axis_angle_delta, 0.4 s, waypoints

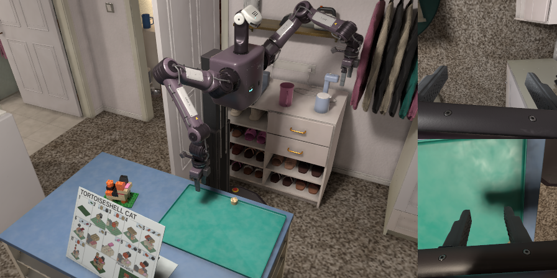R 143 -505 946, 0 0 -100, -14 99 0, 46. L 492 322 1228, 0 0 -100, 0 100 0, 110. Base. Camera 883 -1458 2036, -48 67 -57, 82 57 -3

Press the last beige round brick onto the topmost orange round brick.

right position: 13.1 7.5 -4.5; rotation: -0.01 -0.03 -1.00 3.9
left position: 0.0 0.0 0.0
base: 0.0 0.0 0.0
